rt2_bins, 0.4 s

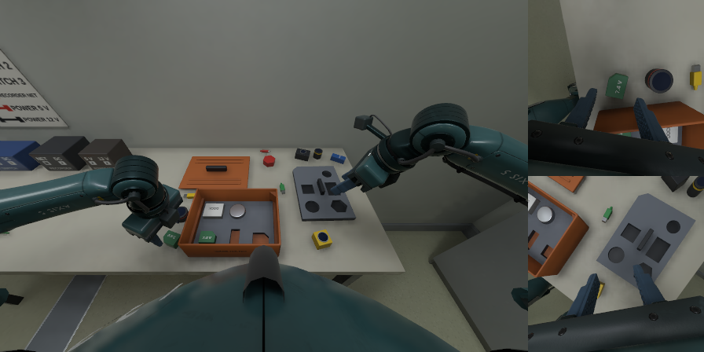R 405 -198 167, 29 31 -91, 73 -68 1, 51. L 325 249 77, 5 17 -98, 94 -33 -1, 56. Base. Head 0 46. Camera 110 0 498, 70 0 -72, 0 -100 0

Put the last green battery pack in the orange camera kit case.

0 128 127 128 128 128 128 137 128 129 124 128 128 129 125 128 128 128 128 128
